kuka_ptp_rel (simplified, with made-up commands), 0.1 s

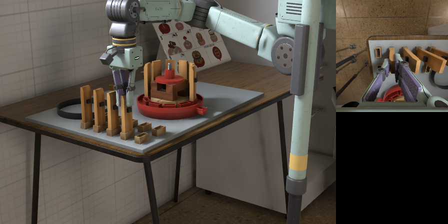R joints 0 103 -80 105 -75 96 6, 504 385 124, 0 -1 -100, 98 19 0, 11. Torso joints 570. Camera -679 1269 554, 72 -63 -30, -66 -75 -1

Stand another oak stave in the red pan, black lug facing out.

PTP_REL {A1 0.10, A2 1.23, A3 1.45, A4 -0.91, A5 1.50, A6 1.26, A7 -0.41}
GRIP(0.0)
